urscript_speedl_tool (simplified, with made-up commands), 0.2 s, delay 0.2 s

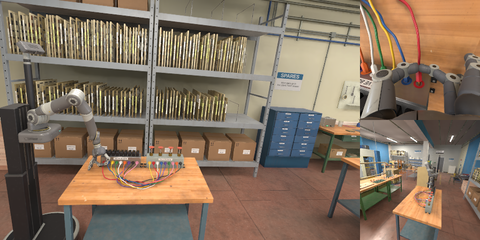R -616 873 1615, 25 97 0, -96 24 -12, 0, tips 0 -14 161, 30 111 167, 0 6 162, -30 110 168. Base. Camera 925, 2 24 97, 100 -8 0

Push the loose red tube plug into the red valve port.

speedl(in_tool([-0.052, -0.004, -0.002, 0.00, 0.00, 0.00]), a=5)
rq_move(255)
set_thumb([0.000, -0.004, 0.006])
set_index([0.000, 0.021, -0.017])
set_middle([0.000, 0.011, 0.011])
set_ring([0.000, 0.025, -0.015])
set_base([0.000, 0.000, 0.00])
